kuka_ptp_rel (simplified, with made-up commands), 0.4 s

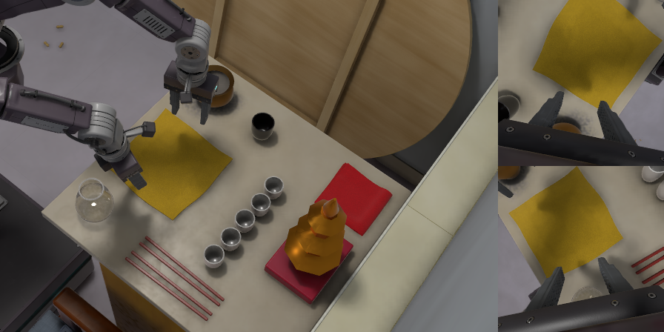R joints -41 60 57 12 53 -35, 454 206 996, 4 24 -97, 94 -34 -5, 60. L joints 29 47 82 0 51 -102, 449 407 994, -1 -1 -100, -95 -30 1, 60. Torso joints 752. Camera 1005 -289 2324, -24 44 -87, 79 60 9

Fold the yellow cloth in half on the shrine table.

R: PTP_REL {A1 0.78, A2 9.41, A3 -6.06, A4 5.50, A5 -2.91, A6 -21.21}
L: PTP_REL {A1 -0.68, A2 8.28, A3 -3.03, A4 -0.24, A5 -5.40, A6 -15.71}
